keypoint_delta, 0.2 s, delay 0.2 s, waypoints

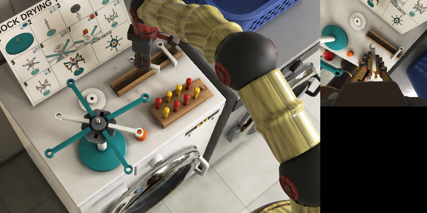R 20 1299 729, 0 100 1, 26 -1 96, 11. Base. Camera 1496, 5 91 41, 100 -5 0

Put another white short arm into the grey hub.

R433412368518500509482501484 B499500500
